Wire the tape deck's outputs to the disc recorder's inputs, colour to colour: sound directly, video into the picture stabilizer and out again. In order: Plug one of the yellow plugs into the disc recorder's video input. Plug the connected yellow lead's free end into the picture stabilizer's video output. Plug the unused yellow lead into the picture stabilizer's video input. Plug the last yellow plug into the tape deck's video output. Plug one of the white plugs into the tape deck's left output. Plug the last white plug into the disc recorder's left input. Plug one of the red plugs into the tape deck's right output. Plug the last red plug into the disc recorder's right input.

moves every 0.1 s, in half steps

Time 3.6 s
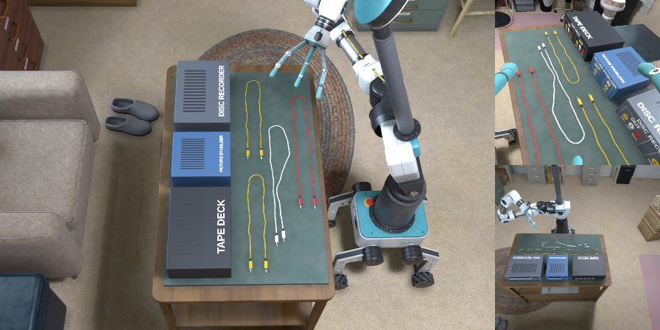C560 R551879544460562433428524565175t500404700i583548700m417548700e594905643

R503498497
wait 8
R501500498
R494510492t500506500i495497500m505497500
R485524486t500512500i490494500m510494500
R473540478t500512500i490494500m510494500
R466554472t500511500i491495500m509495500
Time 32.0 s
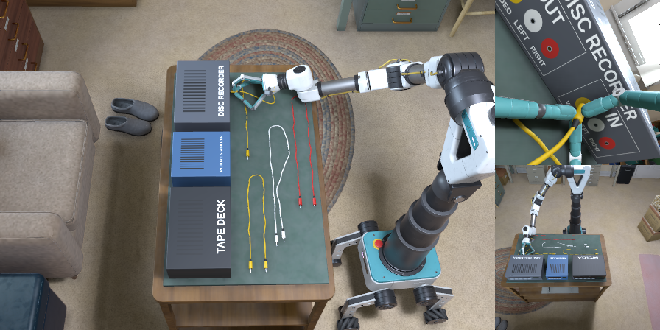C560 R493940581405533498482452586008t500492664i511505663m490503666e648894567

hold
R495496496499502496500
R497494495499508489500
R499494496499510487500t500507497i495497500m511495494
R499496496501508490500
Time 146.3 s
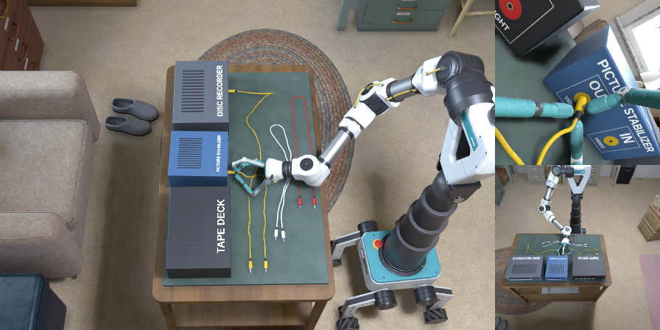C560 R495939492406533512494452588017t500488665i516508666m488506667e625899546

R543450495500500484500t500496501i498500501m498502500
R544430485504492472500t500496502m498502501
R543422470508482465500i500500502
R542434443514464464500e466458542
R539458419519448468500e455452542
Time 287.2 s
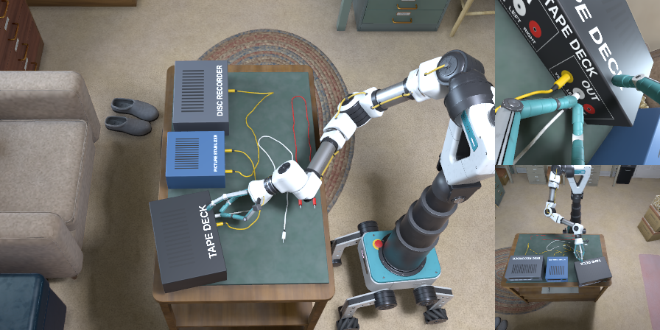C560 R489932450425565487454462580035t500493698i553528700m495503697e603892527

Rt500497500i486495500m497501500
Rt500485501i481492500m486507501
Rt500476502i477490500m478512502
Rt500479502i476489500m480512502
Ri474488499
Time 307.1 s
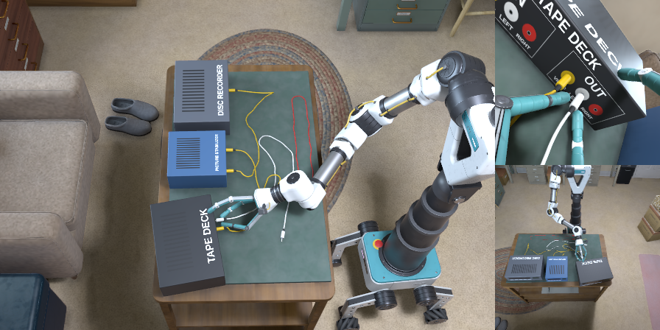C560 R489936446415549482464471589056t500482697i564529698m487508697e613900524

hold
hold
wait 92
R496508505499502496500
R495506505
R495504505497502495500
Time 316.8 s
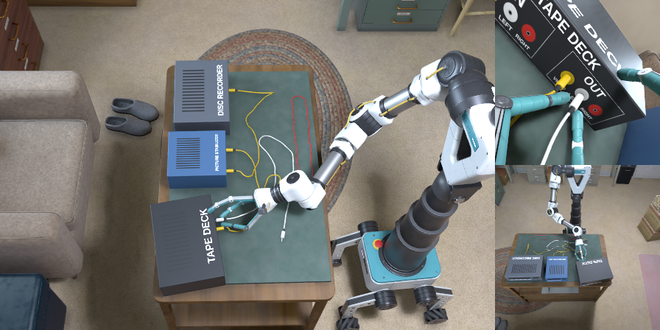C560 R489936446415549482464471589056t500482697i563528698m487508697e613900524

Re491492504
R497506503
hold
hold
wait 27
R498506506
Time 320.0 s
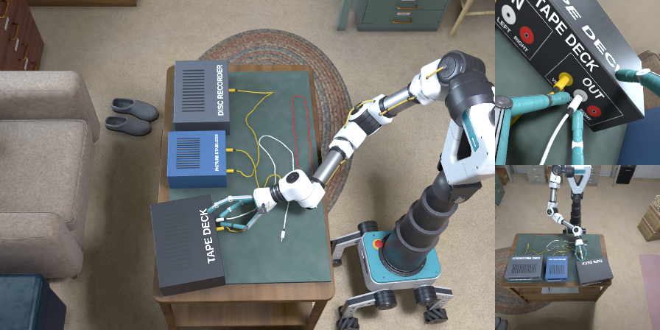C560 R488935446415549481464472589054t500482697i561527698m487508697e613899524

R498504506
R498502506
R498500506
hold
hold
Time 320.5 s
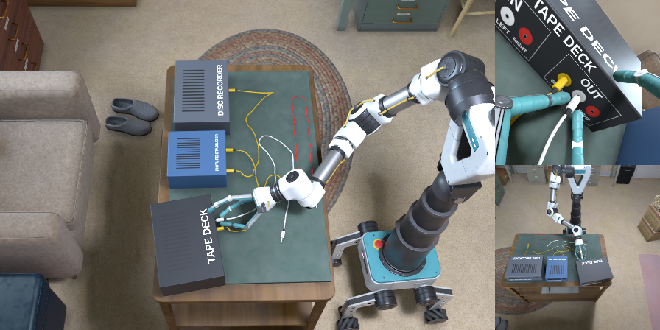C560 R488935446415549481464472589052t500482697i559526699m487508697e612899524

hold
hold
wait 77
R502498507502504484500
R506492508506504471500
R508482508507502460500
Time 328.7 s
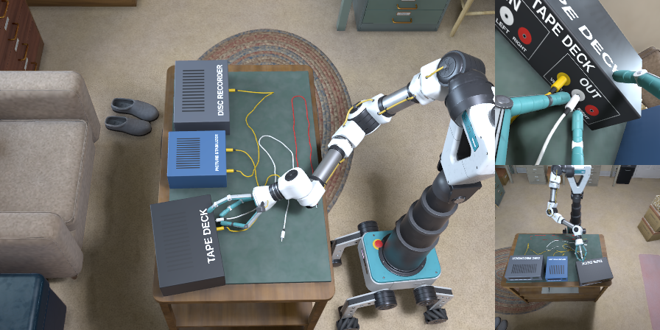C560 R489934446418554482463473589052t500482697i558525699m487508697e611898524

R507480506508502456500i489499501
R503478505507500458500t500496501i486498501m496502501e441456490
R497478503508500465500t500488501i480494501m488507502e444458487
R493480502505500472500t500484502i476492501m484509503e454464487
R491486502i477493500e466474487
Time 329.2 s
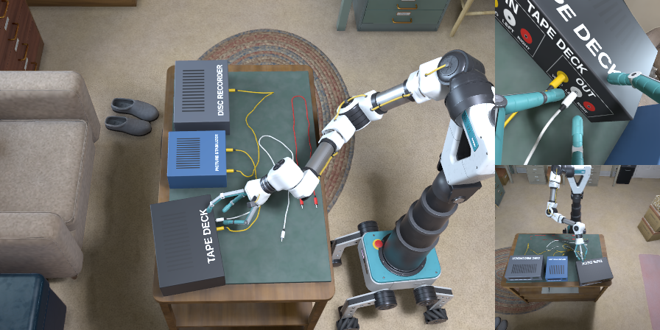C560 R490930447433572485457479588062t500470699i551520699m476514699e600891523

R493492502501502488500i476493500m494504501
R495500503502502492500i475494499
Ri474495499
R501508502i474496498
Ri473497497
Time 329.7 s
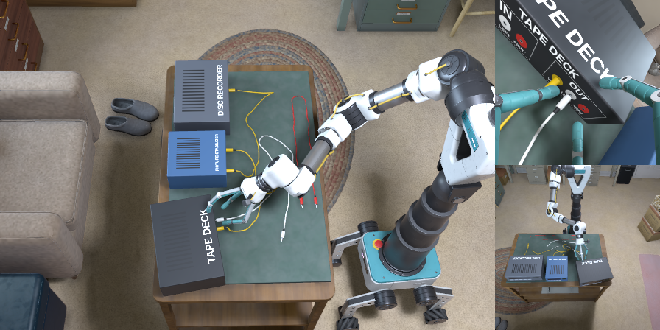C560 R488927447435574485457480588063t500465700i541516700m470518700e598888522

Ri472497496
Ri471498496
Ri470498495
Ri469499495
Ri469498495
Rt500506500i491501499m505497500
Rt500511500i497501500m510494500
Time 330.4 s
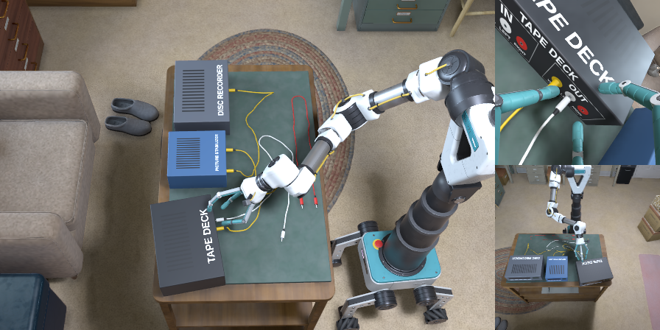C560 R488927447435574485457479588060t500465700i535519700m470518700e598888522

Rt500507498i488495498m509495498
hold
Rt500499499
hold
hold
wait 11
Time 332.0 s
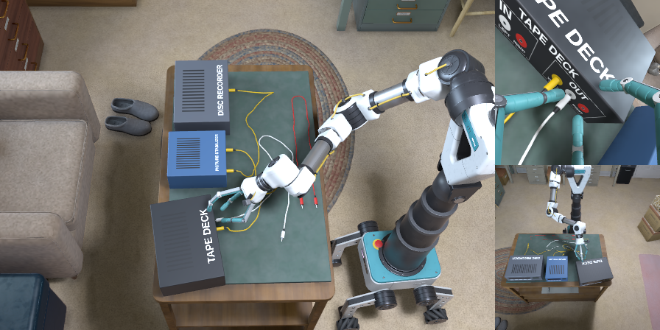C560 R488927447435574486457479588049t500473698i539517699m480512698e598888522

hold
hold
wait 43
R506522500499502502500
R509532498499504512500
R513540499497504518500
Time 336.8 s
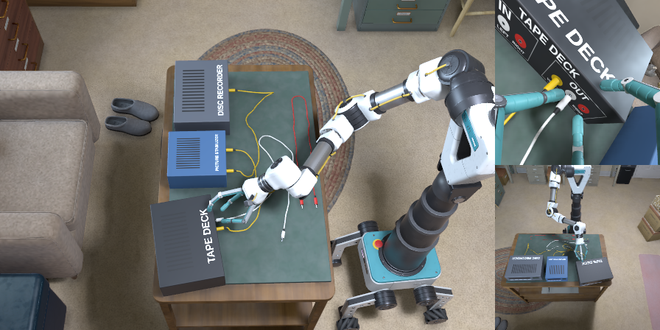C560 R488928447431571486459478589050t500473698i541518699m480512698e599890522

R513544497499504520500
R513546497499504520500
R511548497498506522500
R511550497496506522500
R513550497497504520500
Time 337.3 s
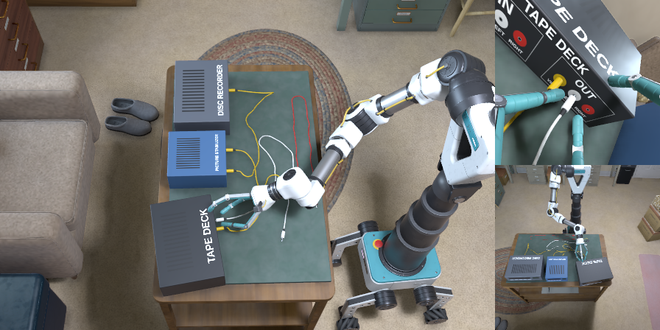C560 R489932446418556487467473590058t500473698i551524700m480512698e608897522

R511542497
R509534498499502504500e512510501
hold
hold
hold
hold
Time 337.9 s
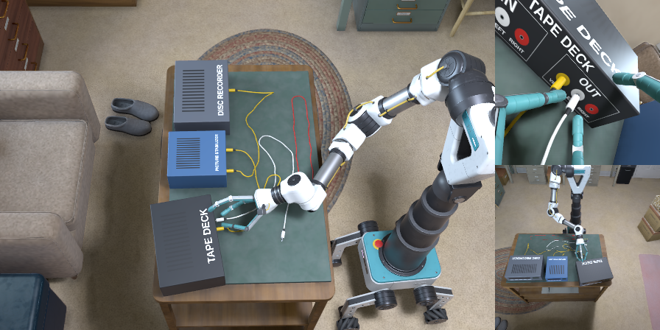C560 R489934446415551487469472591060t500476698i556527700m480512698e611899522

hold
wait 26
R505526504508498494500
R503530505512494495500
hold
R503528505
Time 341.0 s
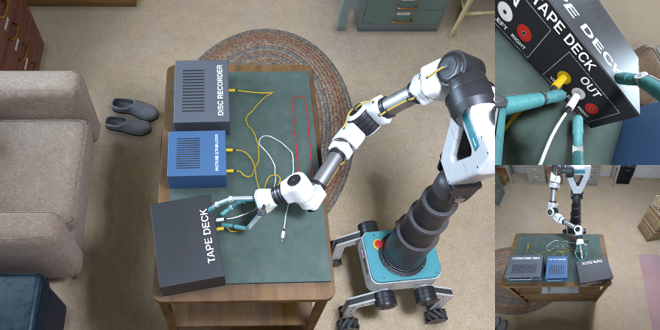C560 R489935446415550487467468589062t500475698i557529699m480512698e611899523

hold
hold
hold
hold
hold
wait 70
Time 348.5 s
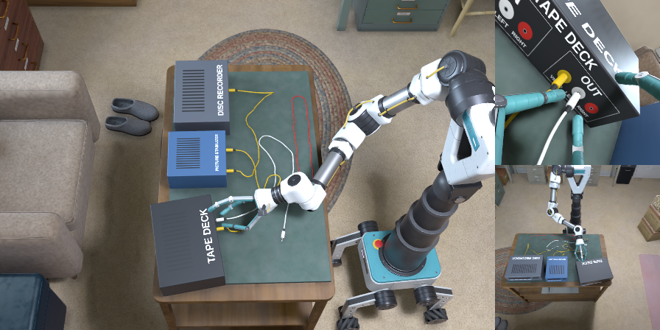C560 R489935447414550486467467589063t500474698i558529699m480512698e611899523

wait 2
R501512502503500480500
R501500504506502469500
R497488503510502457500
R495482503511500453500
R491482502509500453500e433450480
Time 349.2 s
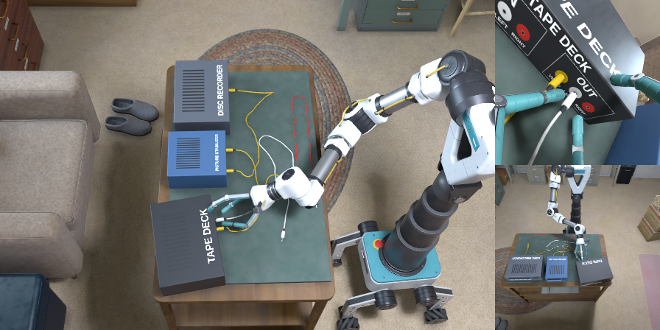C560 R489932447423563489463470588058t500474698i551524699m480512698e605895522

R487484503508500456500
R487492503t500497500i478492499m497501500
R489502501504500478500t500493501i485495500m492504501
Rt500491501i490498501m490506501
Ri491499502m492505501
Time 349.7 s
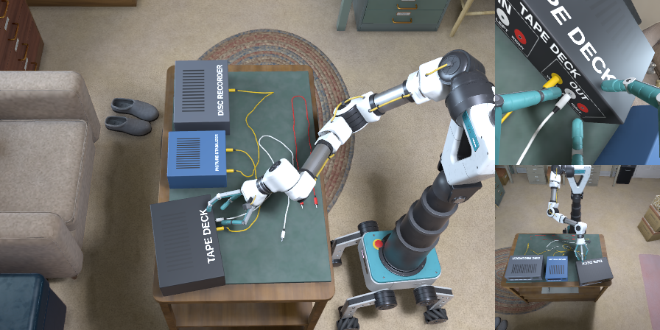C560 R488928447434575490458474587060t500467699i541520698m473516699e597888519

Ri488498502
Ri485497501
R499514502i483496500
Ri482495500
Ri480494500
Ri479494499
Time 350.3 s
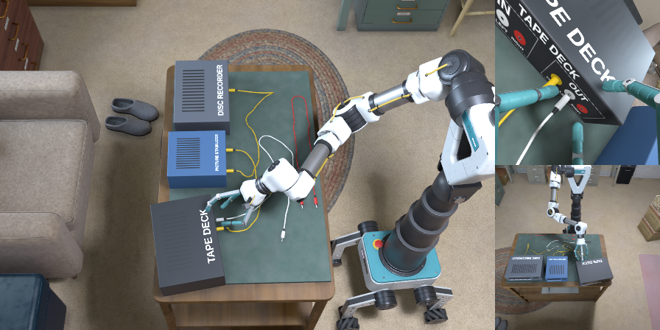C560 R487928447434575490458474587065t500464699i540521700m469518699e597888519

Ri478494499
Ri477493498
R503520503t500504500i495500499m504498500
R505526504501502496500i498501499
R510532503500502500500t500504500i498501499m504498500
R512534503497502503500t500504500i499501500m504498500
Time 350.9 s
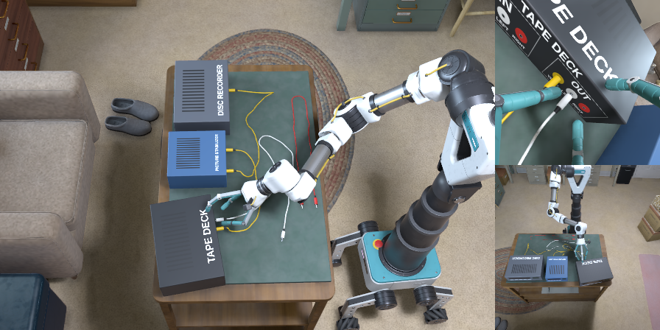C560 R488929447433574490458473587063t500469699i545523698m473516699e598889519

R514538502496500505500t500504500i498502501m504498500
R516540500496500505500t500504500i498502501m503498500
R516542500496500507500t500504500i497501501m503498500
R516544500496502507500t500504500i497501501m503498500
R516544500496502507500t500504501i495500502m503498501
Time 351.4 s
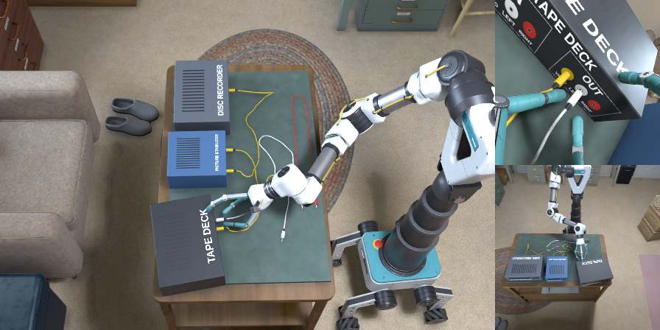C560 R490934447427568488460473588067t500475699i561532697m478513699e604894522

R516540500496500505500t500504500i494500502m503498500
R515536500497500503500t500505500i493499502m504497500
R510530501t500505500i493499503m504497500e511504507
R508524500t500505500i491498503m504498500e505500505
Rt500505500i491498503m504498500
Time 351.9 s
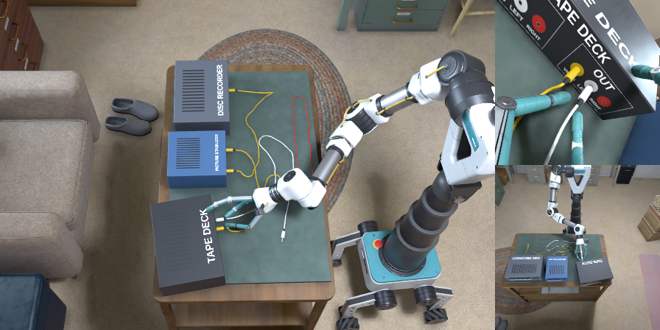C560 R493938446424563487462473588068t500483699i576541696m484509699e608897523

Rt500505500i491498503m504498500
Rt500505500i491498503m504498500
Rt500505500m504498500
Rt500505500i490498503m504498500
Rt500505500m504498500
